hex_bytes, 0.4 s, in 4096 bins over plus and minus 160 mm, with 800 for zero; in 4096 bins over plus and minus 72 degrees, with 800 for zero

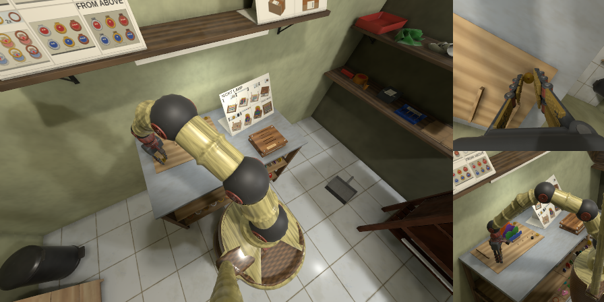R -383 807 448, 0 100 0, -56 0 -83, 24. Base. Camera 869, 0 85 53, 100 -1 0

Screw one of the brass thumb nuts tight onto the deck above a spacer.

9076B56747FB7F97C7FEF800800800
